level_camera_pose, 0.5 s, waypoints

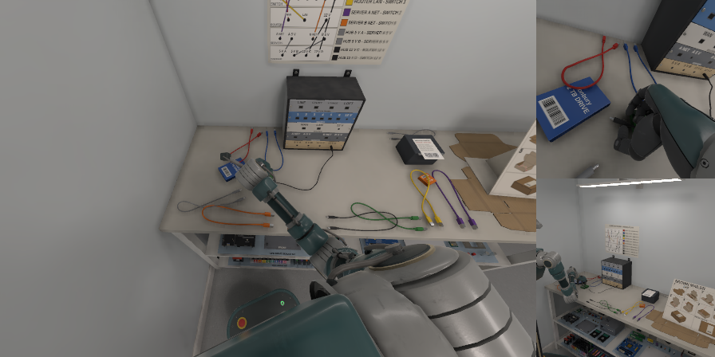R -58 617 444, -24 96 13, 47 0 88, 11, tips 18 28 106, 18 65 108, 6 43 74, -10 40 66, -21 39 59. Base. Camera 632, 0 82 58, 100 0 0
R485654361476596513547500588011t500500500i500500500m500500500r500500500l500500500 B500500500

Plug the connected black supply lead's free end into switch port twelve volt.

R484660362475596514548500588011r500500499
